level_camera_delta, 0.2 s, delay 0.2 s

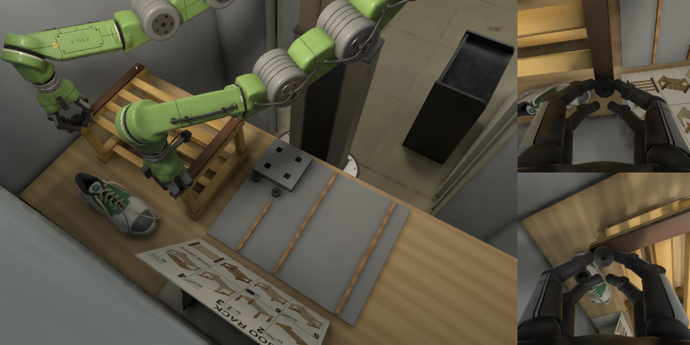R -540 809 631, 0 100 0, 79 0 61, 25, tips 18 -20 147, 18 21 147, -18 10 144, -18 -10 144. L -247 809 427, 0 100 -1, 74 -1 -67, 23, tips 19 20 147, 18 -19 147, -18 -13 144, -18 14 145. Base. Camera 1024, -4 87 49, 100 4 0

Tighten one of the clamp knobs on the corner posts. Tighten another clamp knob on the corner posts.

R485501497500607500485t500511497i500485495m500495498r500505498 L495501514500608500484t499492498i501510497m500504499r500497499 B500500500
